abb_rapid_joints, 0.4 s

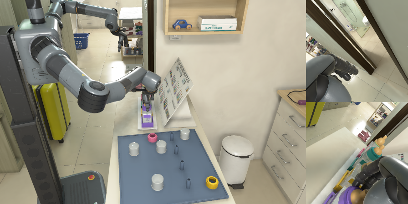R joints 35 67 -50 114 90 -52 -37, 500 -164 973, 0 -1 -100, 21 98 -1, 42, tips 16 17 123, 26 76 124, 6 75 124, -13 42 57. L joints 57 102 -61 109 -116 71 -98, 518 424 1119, 0 0 -100, -64 -77 0, 96, tips 17 13 122, 29 -106 123, 6 -107 125, -18 -107 121. Torso joints 784. Camera 168 -1184 1627, 29 81 -51, 94 -34 0
T_ROB_R: MoveAbsJ [34.6,67.3,-49.8,113.7,89.9,-51.8,-36.6], vmax, fine, tool0;
T_ROB_R: g_MoveTo 42.2;
T_ROB_R: Set_thumb [15.8,16.9,123.4];
T_ROB_R: Set_index [26.2,75.8,124.4];
T_ROB_R: Set_middle [5.6,75.4,124.1];
T_ROB_R: Set_ring [-13.5,42.0,57.3];
T_ROB_L: MoveAbsJ [56.7,101.9,-61.4,109.4,-115.7,71.0,-97.9], vmax, fine, tool0;
T_ROB_L: g_MoveTo 96.0;
T_ROB_L: Set_thumb [16.9,12.6,122.0];
T_ROB_L: Set_index [29.1,-106.0,123.5];
T_ROB_L: Set_middle [5.6,-106.9,124.6];
T_ROB_L: Set_ring [-18.0,-107.0,121.0];
Set_torso [783.7];

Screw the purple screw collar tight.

T_ROB_R: MoveAbsJ [30.7,69.6,-50.7,119.3,74.9,-44.8,-14.5], vmax, fine, tool0;
T_ROB_R: g_MoveTo 27.7;
T_ROB_R: Set_thumb [18.3,39.6,119.1];
T_ROB_R: Set_index [25.2,64.1,122.5];
T_ROB_R: Set_middle [5.6,64.6,121.2];
T_ROB_R: Set_ring [-13.2,41.3,57.7];
T_ROB_L: MoveAbsJ [56.7,101.9,-61.4,109.5,-115.8,71.0,-97.9], vmax, fine, tool0;
